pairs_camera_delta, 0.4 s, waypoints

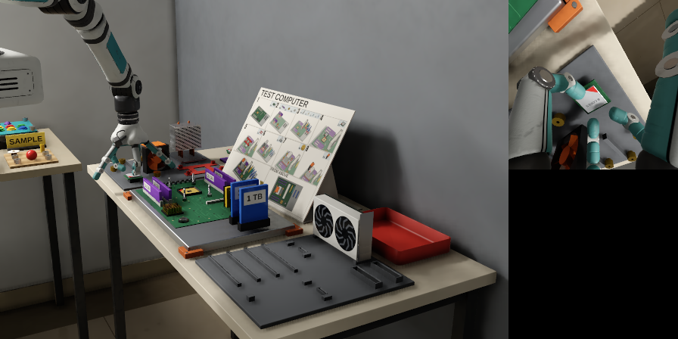R -358 8 1758, 1 96 29, -48 -25 84, 45, tips 0 -30 132, 113 -37 129, 18 25 133, -18 25 133, -113 -36 129. Base. Camera 555, 0 -96 -29

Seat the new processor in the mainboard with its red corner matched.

position x=+1 y=+10 z=+4 rotation rx=-0.2 ry=+0.4 rz=+0.6 grip=-1 thumb thumb_x=+0 thumb_y=+0 thumb_z=+0 index index_x=+0 index_y=+0 index_z=+0 middle middle_x=+0 middle_y=+0 middle_z=+0 ring ring_x=+0 ring_y=+0 ring_z=+0 little little_x=+0 little_y=+0 little_z=+0 | base forward=+0 left=+0 turn_left=+0.0
